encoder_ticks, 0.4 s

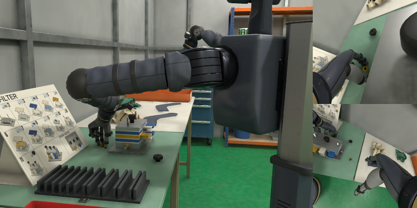R joints 93 39 -70 86 89 -83 19, 590 -152 292, -19 2 -98, 85 51 -16, 96, tips 15 -12 123, 21 106 124, 4 106 125, -13 107 122, -28 104 102. L joints 78 49 -100 92 47 -49 63, 621 246 15, 0 0 -100, -100 2 0, 34, tips 15 -21 125, 24 -70 126, 6 -70 126, -10 -40 66, -21 -39 60. Torso joints 659. Base. Camera -499 791 398, 79 -59 -17, -59 -80 1
3108,2493,1250,3023,3055,1098,2260,96,15,-12,123,21,106,124,4,106,125,-13,107,122,-28,104,102,2940,2601,911,3099,2580,1491,2761,34,15,-21,125,24,-70,126,6,-70,126,-10,-40,66,-21,-39,60,659,0,0,2048

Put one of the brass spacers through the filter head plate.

3108,2492,1249,3020,3055,1098,2259,96,15,-12,123,21,106,124,4,106,125,-13,107,122,-28,104,102,2937,2600,910,3096,2578,1493,2761,16,15,-29,124,24,-58,125,6,-60,125,-10,-40,65,-21,-39,60,659,0,0,2048
